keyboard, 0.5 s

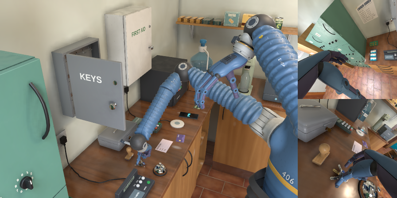R -55 1057 1219, -17 98 6, 54 4 84, 31, tips 16 8 144, 15 73 142, 6 35 80, -9 31 71. L 215 396 742, 0 100 0, 94 0 33, 116, tips 15 27 139, 23 -111 142, 6 -111 142, -11 -111 137. Camera 1092, 0 47 88, 100 1 0

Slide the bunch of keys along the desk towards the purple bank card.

R> a1 f13 w1 k1 l2 x2
